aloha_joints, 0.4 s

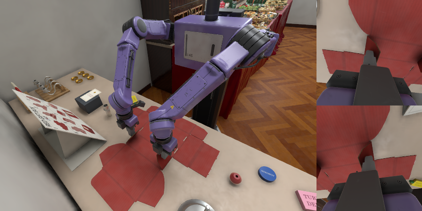R joints 112 -1 27 64 -13 -64 47, 604 -99 834, 0 0 -100, 0 -100 0, 0. L joints 112 0 27 65 -14 -64 47, 603 103 835, 0 0 -100, 0 -100 0, 0. Torso joints 716. Base. Camera 835 313 1393, -55 -51 -67, -62 78 -9
[1.962, 0.006, 0.474, 1.132, -0.247, -1.112, 0.828, 0.00, 1.961, -0.011, 0.464, 1.124, -0.233, -1.109, 0.827, 0.00, 0.716, 0.000, 0.000, 0.000]

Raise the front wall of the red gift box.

[2.245, 0.199, 0.527, 1.605, -0.426, -1.031, 0.500, 0.00, 2.087, 0.152, 0.620, 1.299, -0.371, -1.112, 0.377, 0.80, 0.715, 0.000, 0.000, 0.000]
